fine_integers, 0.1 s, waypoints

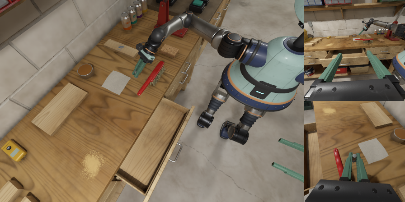R 361 -608 1008, 64 -28 -72, -41 -91 -1, 11. L 467 65 1103, -4 -99 -16, -100 3 4, 80. Camera 740 -240 1664, -38 -28 -88, -50 86 -6
36072,-60825,100754,27161,-5856,11037,1082,46702,6472,110311,13211,-13184,10734,8000

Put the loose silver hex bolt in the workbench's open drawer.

43937,-51804,100821,27285,-5439,11095,866,46706,6486,110309,13208,-13182,10734,8000
